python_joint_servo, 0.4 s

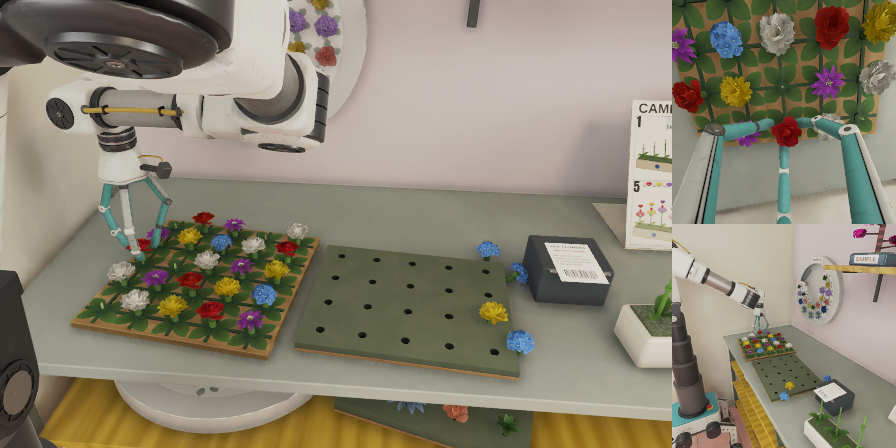R joints 60 7 -88 81 61 -84 -62, 539 99 53, 0 0 -100, -73 68 0, 35, tips 0 -24 200, 21 12 200, -21 12 199. Torso joints 460. Base. Camera -250 -329 604, 85 7 -52, 9 -100 1
arm.servo_j([1.047, 0.120, -1.530, 1.417, 1.056, -1.470, -1.082])
arm.gripper.move(0.035)
arm.move_thumb(0.000, -0.024, 0.200)
arm.move_index(0.021, 0.012, 0.200)
arm.move_middle(-0.021, 0.012, 0.199)
torso.move(0.460)
base.move(0.000, 0.000, 0.000)

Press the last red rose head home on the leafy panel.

arm.servo_j([1.045, 0.121, -1.531, 1.418, 1.053, -1.468, -1.080])
arm.gripper.move(0.042)
arm.move_thumb(0.000, -0.030, 0.200)
arm.move_index(0.025, 0.015, 0.200)
arm.move_middle(-0.026, 0.015, 0.199)
